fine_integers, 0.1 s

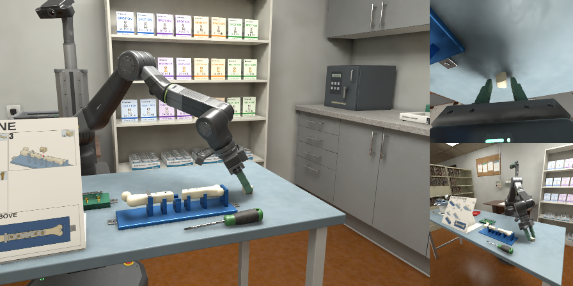R 638 500 876, 15 47 -87, -96 29 0, 40. Base. Camera 1522 51 1227, -91 35 -21, 36 93 1
63772,49991,87590,-16065,21581,4227,4049,0,0,0

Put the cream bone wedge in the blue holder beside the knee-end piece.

63834,50052,87451,-16072,21594,4229,2049,4,11,0
